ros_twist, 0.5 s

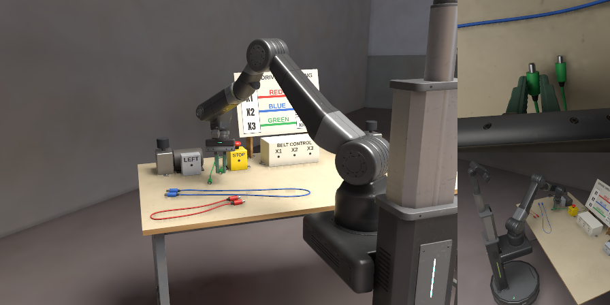R 601 272 53, -18 6 -98, 32 95 0, 15. Base. Camera -822 598 509, 94 -24 -26, -25 -97 -3

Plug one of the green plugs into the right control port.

twist: {linear: {x: 0.007, y: -0.099, z: 0.035}, angular: {x: 0.00, y: 0.00, z: -0.65}}
gripper: {position: 0.000}
cmd_vel: {linear: {x: 0.000, y: 0.000}, angular: {z: 0.000}}
